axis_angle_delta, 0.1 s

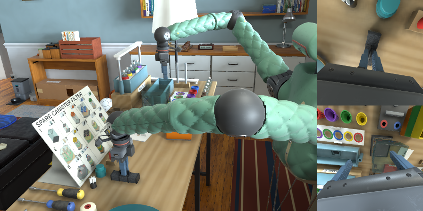R 640 -476 247, 0 0 -100, 0 100 0, 110. L 856 101 43, 0 0 -100, -33 -94 0, 13. Base. Camera 755 1066 717, -4 -92 -39, -100 7 -5

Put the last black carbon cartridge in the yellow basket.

right position: 0.0 0.0 0.0; rotation: -0.79 -0.60 -0.12 0.1
left position: 0.0 0.0 -0.1; gripper: 0.0
